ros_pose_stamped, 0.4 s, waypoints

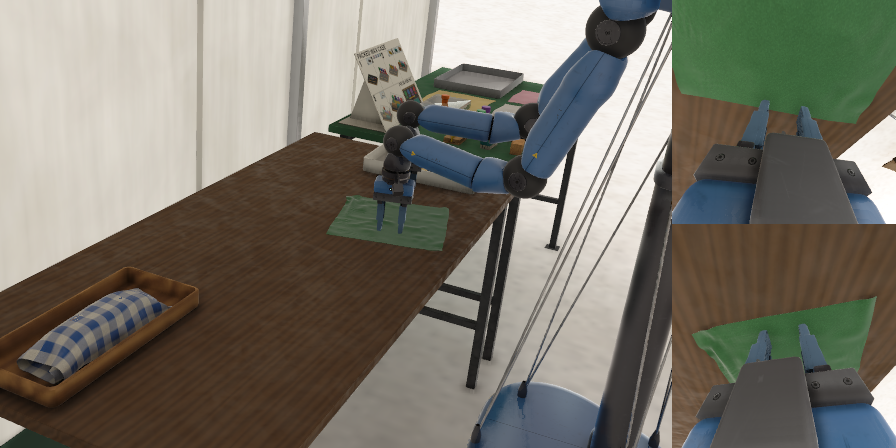R 574 -107 841, 0 0 -100, -98 -22 0, 42. L 519 140 842, -1 -1 -100, -98 -22 1, 42. Base. Camera -31 1911 1632, 34 -85 -40, -92 -39 7
right_pose: {position: {x: 0.5737, y: -0.1072, z: 0.8411}, orientation: {x: -0.781, y: 0.624, z: 0.001, w: 0.001}}
right_gripper: {position: 0.0417}
left_pose: {position: {x: 0.5193, y: 0.1400, z: 0.8417}, orientation: {x: 0.781, y: -0.625, z: 0.000, w: 0.004}}
left_gripper: {position: 0.0416}
base: {forward: 0.0000, left: 0.0000, turn_left: 0.000}

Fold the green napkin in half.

right_pose: {position: {x: 0.5737, y: -0.1049, z: 0.8139}, orientation: {x: -0.778, y: 0.628, z: 0.001, w: 0.001}}
left_pose: {position: {x: 0.5216, y: 0.1403, z: 0.8145}, orientation: {x: 0.778, y: -0.628, z: -0.001, w: 0.005}}
base: {forward: -0.0001, left: 0.0000, turn_left: 0.000}
